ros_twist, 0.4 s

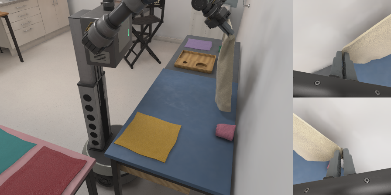R 696 -118 1335, 77 1 -64, 50 -64 58, 7. L 695 119 1335, 77 -1 -64, -50 -64 -58, 4. Base. Camera 520 -1172 1668, -16 79 -59, 98 22 2

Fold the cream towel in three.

right_twist: {linear: {x: 0.000, y: 0.000, z: 0.000}, angular: {x: 0.00, y: 0.00, z: 0.00}}
right_gripper: {position: 0.006}
left_twist: {linear: {x: 0.000, y: 0.000, z: 0.000}, angular: {x: 0.00, y: 0.00, z: 0.00}}
left_gripper: {position: 0.000}
cmd_vel: {linear: {x: 0.000, y: 0.000}, angular: {z: 0.000}}
